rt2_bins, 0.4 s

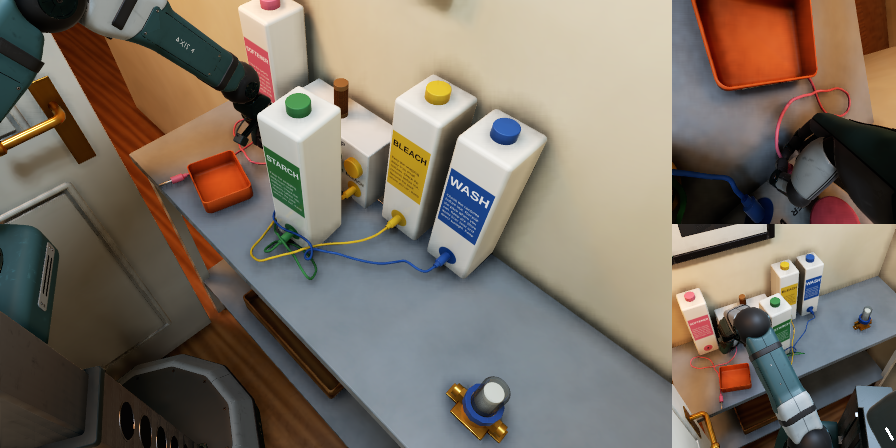R 367 -517 31, -29 -63 -72, 69 38 -61, 0, tips 20 39 105, 19 51 107, 6 45 63. Base. Camera -374 -441 760, 58 -14 -80, -25 -97 -1

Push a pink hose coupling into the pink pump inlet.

0 129 125 128 128 128 128 255 128 128 128 128 128 128 128 128 128 128 128 128
